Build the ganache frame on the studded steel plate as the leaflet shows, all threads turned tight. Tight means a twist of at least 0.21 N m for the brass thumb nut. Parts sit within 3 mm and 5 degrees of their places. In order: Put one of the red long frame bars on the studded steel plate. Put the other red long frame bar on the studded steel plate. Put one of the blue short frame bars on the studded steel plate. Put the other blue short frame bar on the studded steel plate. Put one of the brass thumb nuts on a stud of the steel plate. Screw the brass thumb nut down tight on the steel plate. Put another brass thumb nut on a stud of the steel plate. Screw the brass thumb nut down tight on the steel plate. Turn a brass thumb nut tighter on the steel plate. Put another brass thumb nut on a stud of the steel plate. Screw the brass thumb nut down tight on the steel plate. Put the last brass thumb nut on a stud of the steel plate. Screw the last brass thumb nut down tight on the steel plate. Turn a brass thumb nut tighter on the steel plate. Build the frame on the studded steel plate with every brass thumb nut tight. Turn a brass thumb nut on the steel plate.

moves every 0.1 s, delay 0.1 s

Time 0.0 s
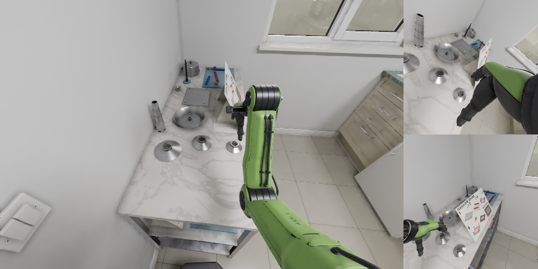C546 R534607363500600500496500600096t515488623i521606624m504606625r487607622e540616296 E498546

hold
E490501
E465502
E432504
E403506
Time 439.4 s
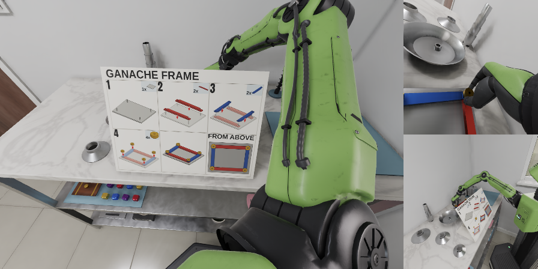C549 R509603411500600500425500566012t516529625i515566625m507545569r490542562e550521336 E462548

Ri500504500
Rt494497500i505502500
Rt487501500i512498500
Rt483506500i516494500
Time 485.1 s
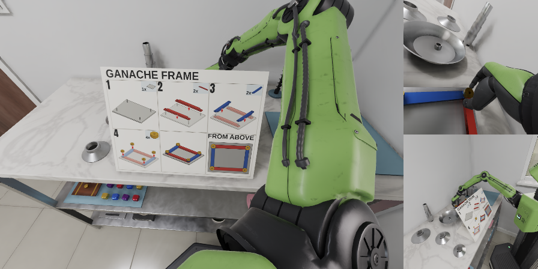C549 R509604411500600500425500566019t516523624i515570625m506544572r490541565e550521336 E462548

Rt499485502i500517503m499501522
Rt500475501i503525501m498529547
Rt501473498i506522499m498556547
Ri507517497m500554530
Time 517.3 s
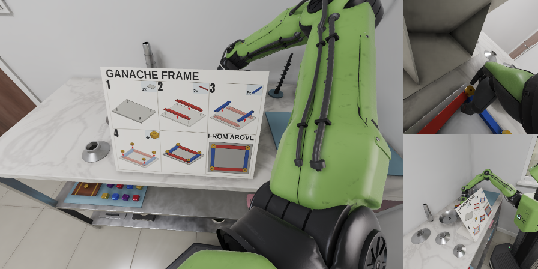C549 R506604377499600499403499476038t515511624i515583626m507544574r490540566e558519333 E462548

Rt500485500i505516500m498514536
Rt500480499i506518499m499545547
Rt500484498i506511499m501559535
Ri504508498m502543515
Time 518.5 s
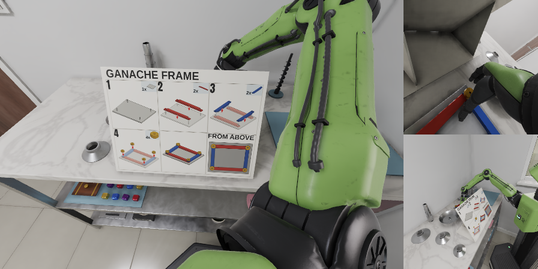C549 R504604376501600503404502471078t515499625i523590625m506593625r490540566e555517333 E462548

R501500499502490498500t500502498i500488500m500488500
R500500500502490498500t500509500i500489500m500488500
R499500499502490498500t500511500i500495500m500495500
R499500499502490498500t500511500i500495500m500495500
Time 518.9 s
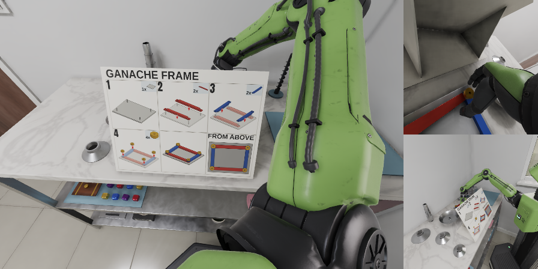C549 R504604376503600507410506457056t515506624i523577625m506577625r490540566e551516334 E462548

R500499499501490498500t500510500m500497500
R500500500501490498500t500503499i500496499m500496499
R500500500501489498500t500500499i500499500m500499500
R500500499500490498500t500503500i500499500m500498500
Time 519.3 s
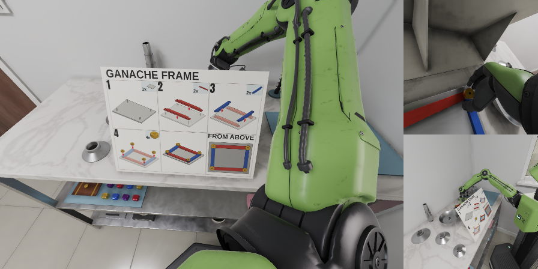C549 R504604376505599509418509444038t515519625i523572625m506572625r490540566e546516335 E462548

R500500499500491499500t501514498i500494499m500494498r500500498
R499500500500490499500t500504500i501500500m500501500r500500501
R500500500500489499500i500502500m500502500r500500501
R499500500499488499500t499495501i500504501
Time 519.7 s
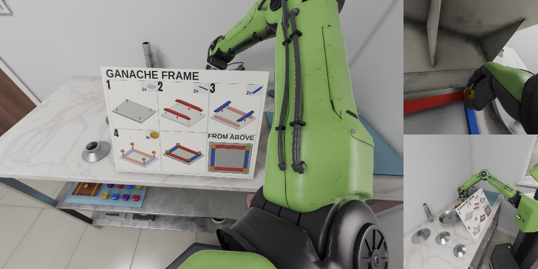C549 R504604376505599510427511432027t516526623i524568625m506568624r490541565e542516336 E462548

R499500500499488499500e486502504
R500500500499491499500t500499500
R500499500
hold
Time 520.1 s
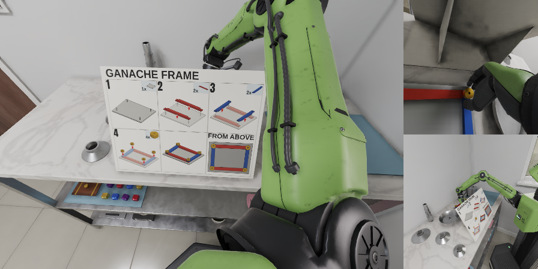C549 R503604376505599510439511421036t515521624i524572626m506572625r490541566e537517336 E462548

hold
R500500500500500500500t500504501i500494500m500496501
hold
Rt500504500i500494500m500495500
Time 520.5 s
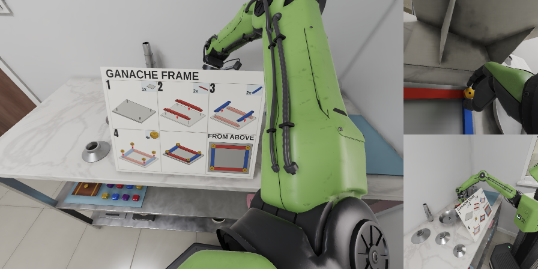C549 R504604376505599510440511421034t515522624i524571626m506571625r490541566e537517337 E462548

Rt500506500i500494500m500494500
Rt500506500i500494500m500494500
Rt500500499i500499500m500495500
Rt501509497i499494498m500496498r500500499
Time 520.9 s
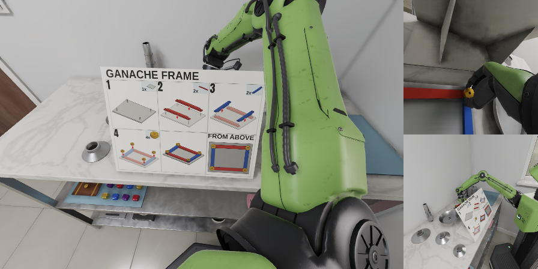C549 R504604376505599510440511421023t515526625i524564626m506565626r490541566e537517337 E462548

Rt502523492i498488496m499491495r500500497
Rt504535486i497483493m499485492
Rt504535486i497482494m499485493r500500497
R499499500i497482493r500500497
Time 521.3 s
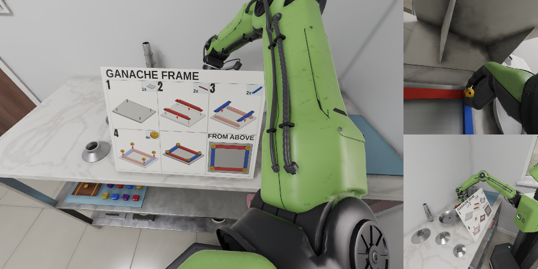C549 R504605376505599510440511421020t516528624i523563625m506563625r490541564e537517337 E462548

hold
Rt503534486i498482493r500500497
Rr500501497
hold
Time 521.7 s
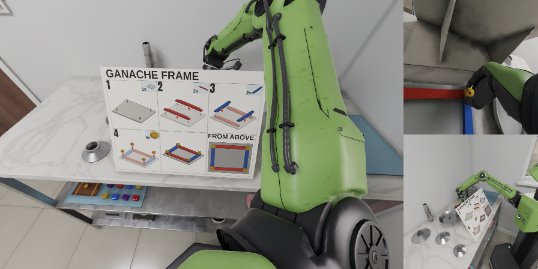C549 R504605376505599510440511421019t516528624i524563625m505563625r490541560e537517337 E462548

Rr500501497
hold
hold
Rt502534486r500501499
R499499499
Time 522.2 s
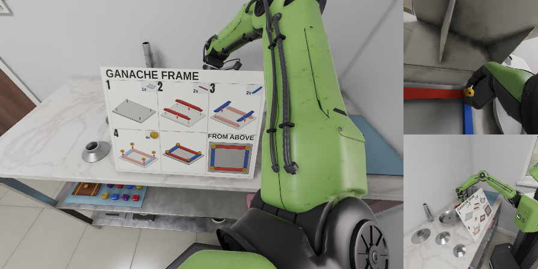C549 R504604376505599510440511421019t516528624i524563625m505563625r490542556e537517337 E462548

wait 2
R499499500501504500500
R500499501501507500500
R500499501501508501500
R500499500501508501500
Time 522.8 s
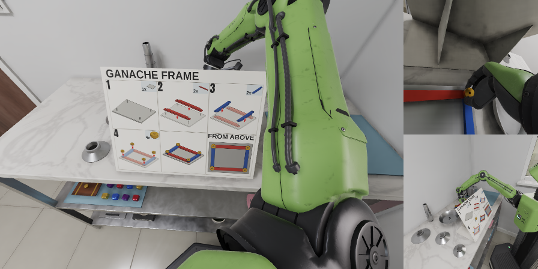C549 R504604376506599510436512424019t515529624i524563625m505563625r490543556e538517336 E462548

R500499500500508501500
R500499501500508501500
R499499501500508501500
R499499501500508501500
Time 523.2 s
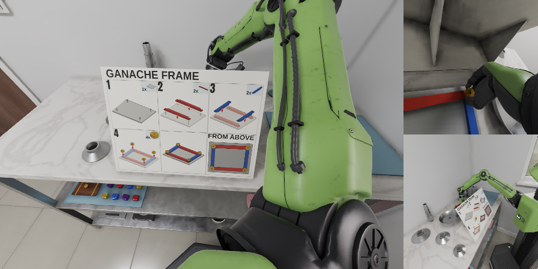C549 R504604376505599510427511433019t513529624i525563625m506563625r490543556e542516336 E462548

R499499501500508501500
R499499501500508501500t507532486i496482493m500484493
R499499501500508501500
R499499501500508501500t509532486
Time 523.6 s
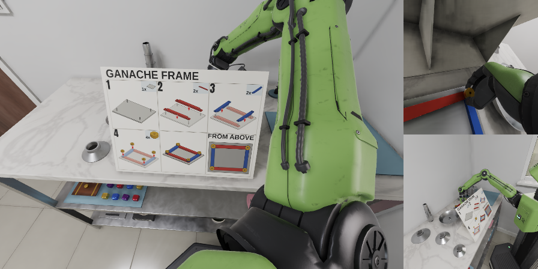C549 R504604376505599509419509442018t511530624i525562625m506564625r490543556e545516335 E462548

R499499501500508501500
R500499501499508501500
R500499502499509501500t511533486
R499499502499509502500
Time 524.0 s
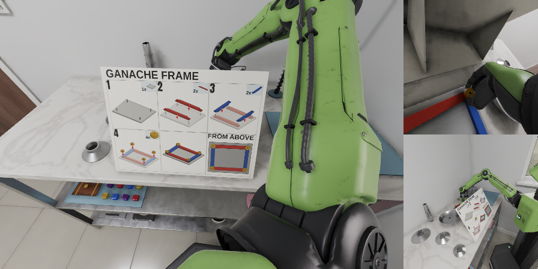C549 R504604376504600507413507451018t509530623i525562625m507564625r490543556e549516334 E462548

R499499502499509502500t513532486
R500499502499509501500
R499499502498509502500t514532486i496482493
R499499502498509502500e509501499
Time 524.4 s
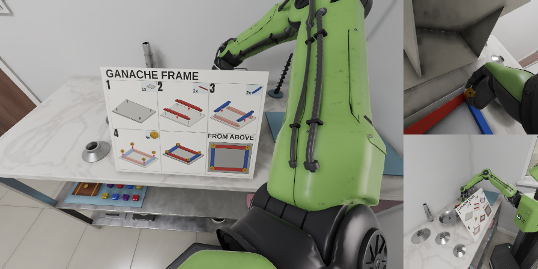C549 R504604376503600504407504463018t509530623i525562625m507564625r490543556e552517333 E462548

R500499501499507501500t515533486
hold
hold
Rt516533486i495481492m498483492
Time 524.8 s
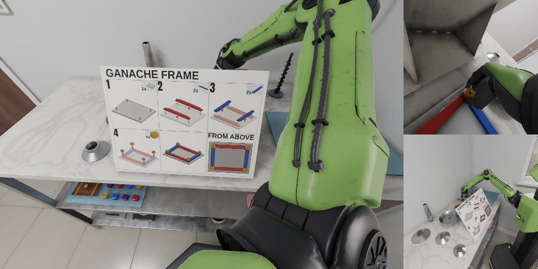C549 R504604376501600502404502471018t510530623i525562625m507564625r490543556e555517333 E462548

hold
hold
hold
Rt510525491i498485495m501488495
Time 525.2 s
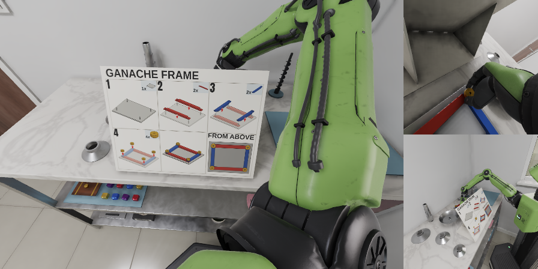C549 R504604376501600502404502470019t514529624i523563625m505563625r490543556e555517333 E462548

Rt503509498i500495499m501496499
Rt499499500i500501500m500501500
Rt499498500i499502500m499502500
Rt499497500i499503500m499503500
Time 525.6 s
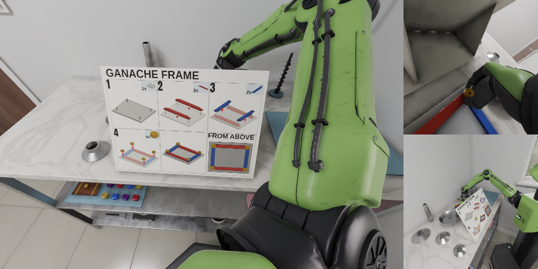C549 R504604376501600502404502471022t514528624i524565626m505565626r490543556e555517333 E462548

Rt500497500i499503500m499504500
Rt500494500i500507500m500506500r500498504
Rt501495500i501506499m501505500r500499505
Rt501497500i501503500r500499505
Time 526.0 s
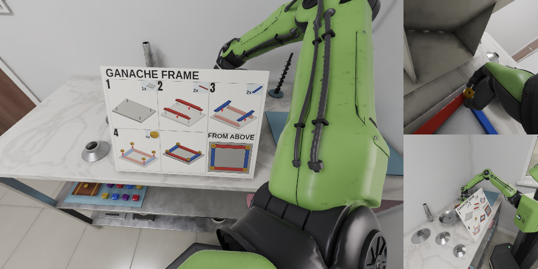C549 R504604376501600502404502471032t514523624i523570626m504570625r490542558e555517333 E462548

Rm501501500r500499506
Rm501500500
hold
R500500500r500500502
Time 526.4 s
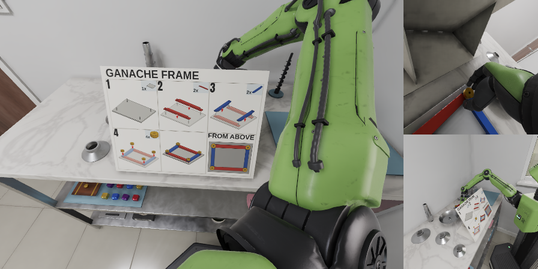C549 R504604376501600502404502471036t515521624i524572626m506572626r490540565e555517333 E462548

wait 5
R500500500
hold
hold
R500488500499497500500t500497500i500504500m500504500
R500476500499494500500
R502473498499491502500m500503500
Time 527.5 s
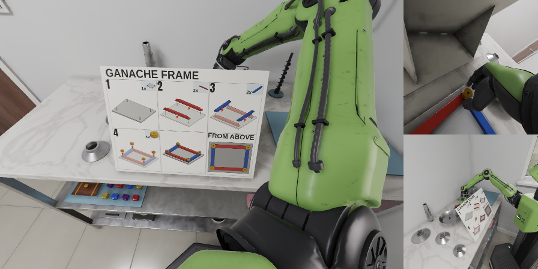C549 R504601377501600502405502468038t515520624i524573626m506574626r490540566e555516332 E462548

R506477496500488503500
R509487495501486505500
R511497494502485506500
R512500493502484507500
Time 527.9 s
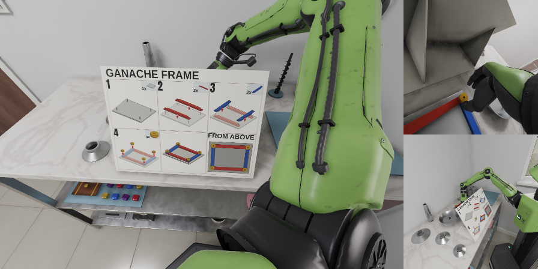C549 R506593375495600502413497452042t515518624i524576626m506575626r490540566e556514331 E462548

R511499494502485507500
R510498495501487505500
R508498496501489504500
R506499497501491503500
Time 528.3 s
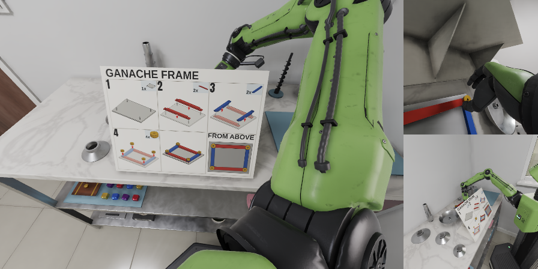C549 R511592373485599502426490434042t515518624i524576626m506575626r490540566e559517331 E462548

R504500498501494502500
R502500499
hold
R500500500500500500500
hold
B500500499
B500500490
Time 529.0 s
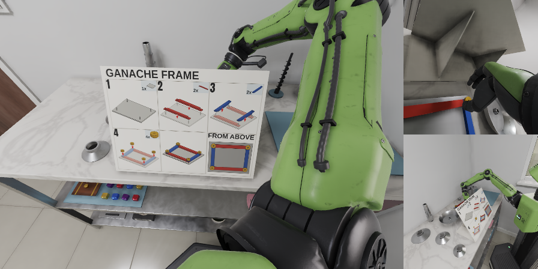C549 R512592372482598502431489429042t515518624i524576626m506575626r490540566e559518332 E462548

B500500473
B500500455
R502499500 B500500444
R502499500 B500500439
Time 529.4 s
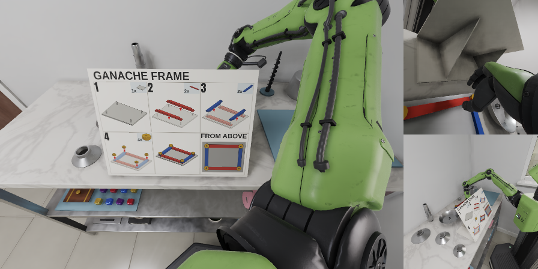C549 R512592372482598502431489429042t515518624i524576626m506575626r490540566e559518332 E462548

B500500443
B500500453
B500500469
hold
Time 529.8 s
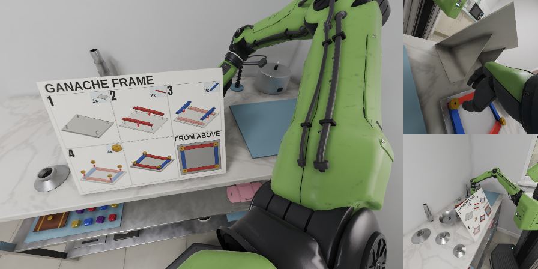C549 R512592372481598502431488429042t515518624i524576626m506575626r490540566e559518332 E462548

R498500499
hold
hold
R500500500
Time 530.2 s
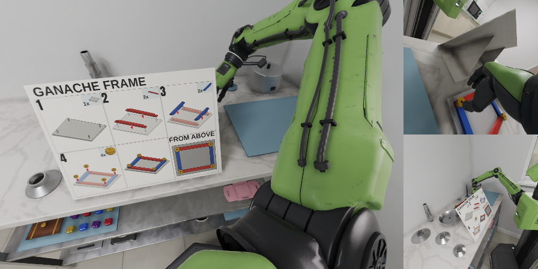C549 R512592372482598502431488429042t515518624i524576626m506575626r490540566e560518332 E462548

hold
hold
hold
R501499500500496498500
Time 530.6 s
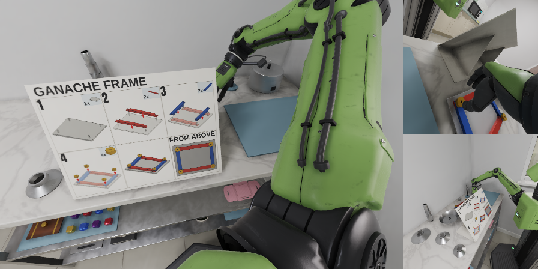C549 R512592372482598502431489429042t515518624i524576626m506575626r490540566e559518332 E462548

R502498501500492497500
R501498502500489496500
R500498502500486495500
R500497502499484495500
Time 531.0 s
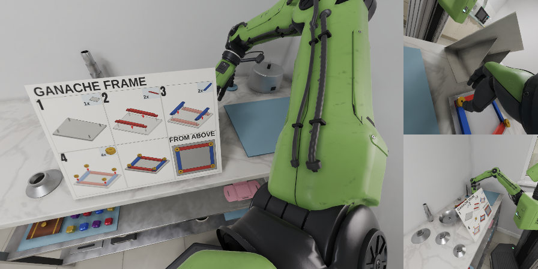C549 R513591373486599500440492420042t515518624i524576626m506575626r490540566e554517333 E462548

R498498501499483496500
R497498503499483496500
R495498505498484496500
R494502504498487496500
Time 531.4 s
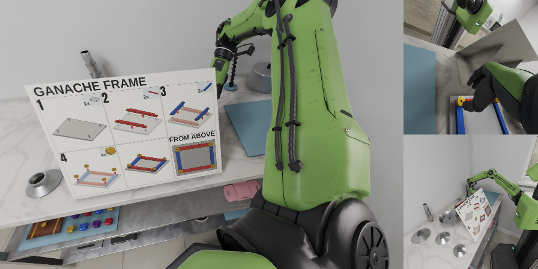C549 R512590374493600496462493408042t515518624i524576626m506575626r490540566e541518337 E462548

R494508503499490497500
R497513502500494499500
R499513501
R500508500500499500500
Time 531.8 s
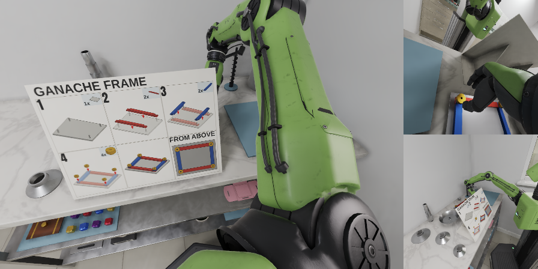C549 R511594375497600494473493404042t515518624i524576626m506575626r490540566e532522339 E462548

hold
hold
R500507500t500502500i500498499m500499499
R500513500t501506499i500496499m500497499r500500499
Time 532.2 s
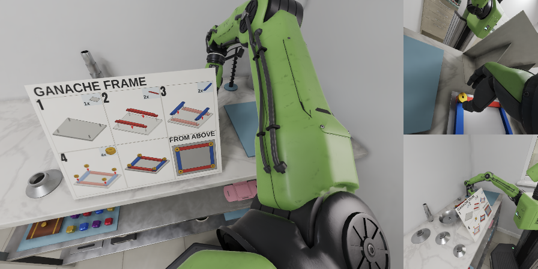C549 R511596375497600494474493404042t515518624i524576626m506575626r490540566e532523340 E462548

R500513500501500499500t500501500i500499500m500499500r501500500e499506501
R500510500t500504500i500498500m500498500r500500499
R500508499t500498500i500501500m500500501r500500501
R500509499t500499500
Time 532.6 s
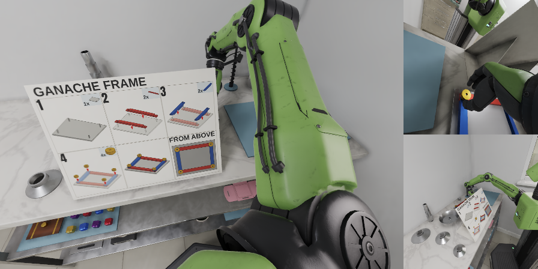C549 R511601375498600494474494404036t515522624i524573625m506573625r490540566e531525340 E462548

R500507501501500500500i500501500
R500506500
R500503499r500500499
hold
